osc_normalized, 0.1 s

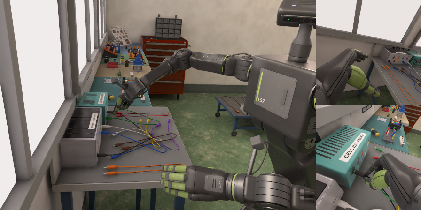R 545 -550 79, 44 -13 -89, -27 -96 1, 0, tips 15 38 124, 16 55 125, 7 44 72, -10 40 64, -21 39 58. L 526 161 191, -2 -85 -53, -96 17 -23, 96, tips 15 12 123, 21 -106 124, 4 -106 125, -13 -107 122, -28 -104 102. Base. Camera 833 654 602, -37 -86 -36, -92 38 6

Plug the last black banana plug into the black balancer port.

[0.009, 0.002, 0.006, 0.000, 0.000, 0.000, 1.00, 0.000, 0.000, 0.000, 0.000, 0.000, 0.000, 0.000, 0.000, -0.007, 0.000, 0.000, -0.007, 0.000, 0.000, 0.000, 0.000, 0.000, 0.000, 0.000, 0.000, 0.000, -1.00, 0.000, 0.000, 0.000, 0.000, 0.000, 0.000, 0.000, 0.000, 0.000, 0.000, 0.000, 0.000, 0.000, 0.000, 0.000, 0.000, 0.000, 0.000]
